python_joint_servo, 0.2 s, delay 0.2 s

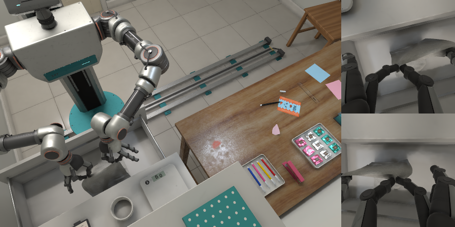R joints 85 38 -88 112 71 -79 159, 634 -148 813, 30 11 -95, 11 -99 -8, 0, tips 0 -15 144, 23 77 145, 0 2 146, -23 87 141. L joints 101 13 -107 77 -90 65 -43, 634 -6 814, 30 -12 -95, -32 -95 2, 0, tips 0 12 145, 23 -96 135, 0 -5 143, -23 -99 132. Torso joints 528. Base. Camera 1050 36 1857, -42 25 -87, 50 87 1
right.servo_j([1.482, 0.663, -1.540, 1.951, 1.234, -1.380, 2.782])
right.gripper.move(0.000)
right.move_thumb(0.000, -0.015, 0.144)
right.move_index(0.023, 0.077, 0.145)
right.move_middle(0.000, 0.002, 0.146)
right.move_ring(-0.023, 0.087, 0.141)
left.servo_j([1.757, 0.235, -1.860, 1.344, -1.564, 1.132, -0.758])
left.gripper.move(0.000)
left.move_thumb(0.000, 0.012, 0.145)
left.move_index(0.023, -0.096, 0.135)
left.move_middle(0.000, -0.005, 0.143)
left.move_ring(-0.023, -0.099, 0.132)
torso.move(0.528)
base.move(0.000, 0.000, 0.000)

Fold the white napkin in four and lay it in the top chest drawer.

right.move_thumb(0.000, 0.021, 0.121)
right.move_index(0.023, 0.078, 0.145)
right.move_middle(0.000, -0.043, 0.103)
right.move_ring(-0.023, 0.089, 0.140)
left.gripper.move(0.038)
left.move_thumb(0.000, 0.028, 0.145)
left.move_index(0.023, -0.101, 0.131)
left.move_middle(0.000, -0.028, 0.148)
left.move_ring(-0.023, -0.103, 0.129)
